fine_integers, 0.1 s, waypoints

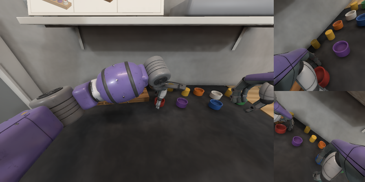R 446 -346 127, 0 0 -100, 100 0 0, 25, tips 15 27 124, 21 67 125, 4 67 126, -12 67 122. L 571 -116 29, -1 0 -100, -90 43 1, 69, tips 15 -5 125, 24 -88 125, 6 -89 125, -10 -40 67. Base. Head 0 35. Camera 223 0 335, 82 0 -57, 0 -100 0
44590,-34627,12730,22196,22194,57,2534,1489,2652,12427,2112,6673,12508,416,6697,12562,-1242,6722,12175,57069,-11640,2850,16747,-26533,-92,6870,1481,-478,12452,2372,-8838,12524,622,-8856,12489,-998,-4014,6656,0,0,0,9,6116

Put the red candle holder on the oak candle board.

44593,-34623,12727,22201,22187,45,2598,1490,2599,12448,2114,6659,12505,418,6714,12569,-1242,6722,12193,57079,-11643,2882,16855,-26479,-3,5966,1481,-873,12451,2372,-8347,12524,622,-8367,12489,-996,-4014,6666,20,-19,-1,14,6121
